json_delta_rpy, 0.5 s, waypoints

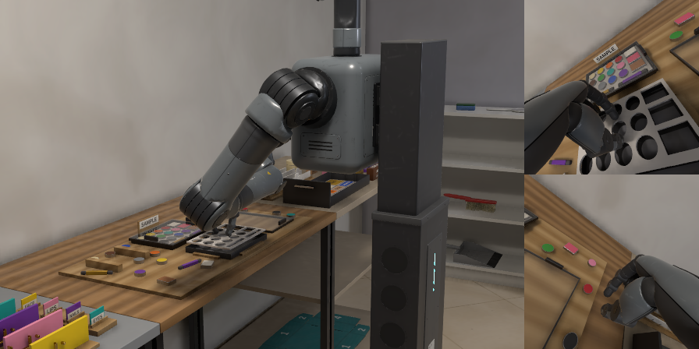R 507 -387 129, -1 -1 -100, 100 -8 -1, 3, tips 17 32 124, 25 60 125, 6 44 75, -13 40 67. L 432 -36 54, -1 -1 -100, -97 -25 1, 13, tips 16 -26 123, 25 -65 124, 6 -45 65, -13 -42 57. Base. Camera -609 1496 611, 50 -84 -21, -86 -51 -1

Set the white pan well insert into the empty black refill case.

{"right": {"position": {"x": 0.0, "y": 0.3, "z": 0.1}, "thumb": {"thumb_x": -0.5, "thumb_y": -0.3, "thumb_z": 0.4}, "index": {"index_x": -0.2, "index_y": 0.2, "index_z": 0.1}, "middle": {"middle_x": 0.0, "middle_y": -0.2, "middle_z": 0.7}, "ring": {"ring_x": 0.0, "ring_y": 0.0, "ring_z": 0.6}}, "left": {"position": {"x": -0.7, "y": 1.1, "z": -13.4}, "rotation": {"roll": -0.4, "pitch": 0.5, "yaw": 0.0}, "grip": 0.01, "thumb": {"thumb_x": 1.4, "thumb_y": -12.0, "thumb_z": -3.1}, "index": {"index_x": -1.0, "index_y": 10.4, "index_z": -3.3}, "middle": {"middle_x": 0.0, "middle_y": 0.0, "middle_z": -0.1}, "ring": {"ring_x": 0.1, "ring_y": 0.0, "ring_z": -0.1}}}
